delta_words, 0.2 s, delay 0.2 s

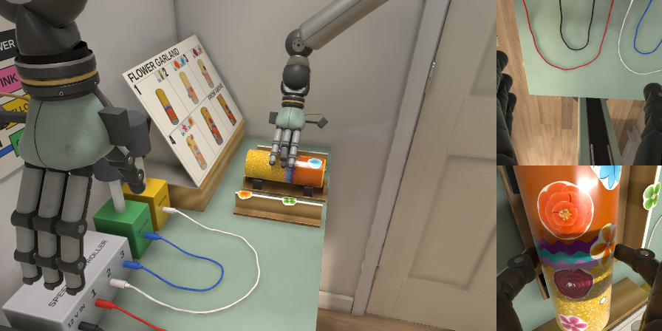R 101 484 810, -12 86 -49, -21 -50 -84, 69, tips 0 -47 145, 23 87 141, 0 40 142, -23 89 140. L -158 249 295, 0 100 0, 25 0 97, 126, tips 0 76 145, 23 -74 147, 0 -74 147, -23 -74 147. Base. Camera 556, 0 52 85, 100 0 0

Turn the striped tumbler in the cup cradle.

R down 2 away 1 tipnear 7 tipleft 2 close 15t500512500m500487498r500501500 L right 0 tipaway 0 B500500500
